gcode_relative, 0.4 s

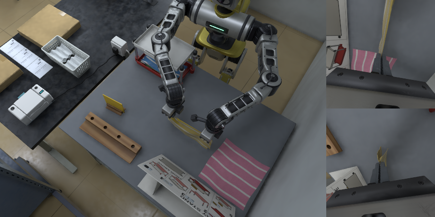R 566 0 155, 0 0 -100, -99 17 0, 2. L 589 194 153, 0 -1 -100, -99 16 0, 3. Base. Camera 1036 213 1236, -39 -22 -89, -48 88 -1

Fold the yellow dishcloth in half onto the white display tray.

T1 G91 G1 X-16.2 Y-12.7 Z42.6 A0.0 B0.2 C2.4 S0.0
T2 G91 G1 X-22.4 Y-12.8 Z42.4 A0.1 B-0.1 C1.8 S5.7
